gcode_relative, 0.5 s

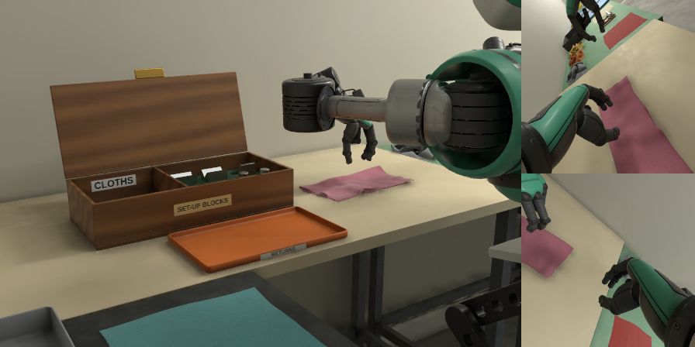R 505 -250 132, 0 1 -100, 100 0 0, 22, tips 15 28 124, 24 65 125, 6 66 125, -10 40 66, -21 40 60. L 571 0 74, 0 -1 -100, -6 100 -1, 44, tips 15 -17 124, 24 -76 125, 6 -76 125, -10 -41 66, -22 -39 60. Base. Camera -514 946 434, 82 -50 -27, -52 -85 -1

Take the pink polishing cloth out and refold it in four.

T1 G91 G1 X0.0 Y0.0 Z0.0 A0.0 B0.0 C0.0 S22.0
T2 G91 G1 X-6.5 Y1.1 Z-44.2 A-0.7 B-0.1 C0.0 S44.0
